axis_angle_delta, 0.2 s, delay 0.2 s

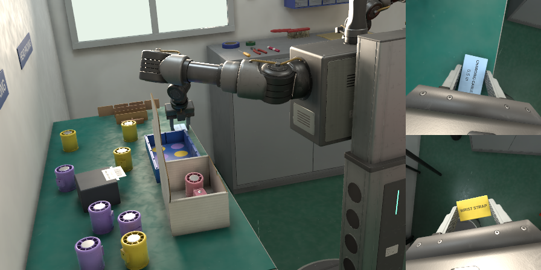R 447 -237 193, 41 9 -91, 21 -98 0, 68. L 606 405 15, 40 -6 -92, -16 -99 0, 53. Base. Camera -1058 892 697, 87 -31 -39, -36 -93 -7

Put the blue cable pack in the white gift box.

right position: 0.0 0.0 0.0; gripper: 6.6
left position: 0.0 0.0 0.0; rotation: -0.45 -0.13 -0.88 0.1; gripper: 4.6
base: 0.0 0.0 0.0
